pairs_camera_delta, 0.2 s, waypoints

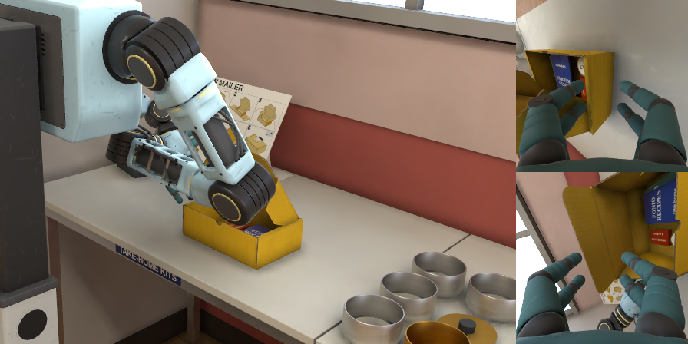R -117 -38 1520, 68 7 73, -41 86 30, 52, tips 18 -34 131, 19 34 132, -19 34 131, -19 -34 131. L -168 53 1719, 38 92 -8, -63 32 71, 46, tips 19 31 131, 19 -31 131, -19 -31 131, -19 31 131. Base. Camera 1520, 6 -94 -35

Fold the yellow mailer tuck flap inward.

R: position x=-28 y=-22 z=+31 rotation rx=-6.1 ry=-2.6 rz=-14.5 grip=+1 thumb thumb_x=+0 thumb_y=+0 thumb_z=+0 index index_x=+0 index_y=+0 index_z=+0 middle middle_x=+0 middle_y=+0 middle_z=+0 ring ring_x=+0 ring_y=-1 ring_z=+0 | L: position x=+0 y=+1 z=+0 rotation rx=+0.2 ry=-0.1 rz=+0.0 grip=+1 thumb thumb_x=+0 thumb_y=+0 thumb_z=+0 index index_x=+0 index_y=+0 index_z=+0 middle middle_x=+0 middle_y=+0 middle_z=+0 ring ring_x=+0 ring_y=+1 ring_z=-1 | base forward=+1 left=+0 turn_left=+0.0
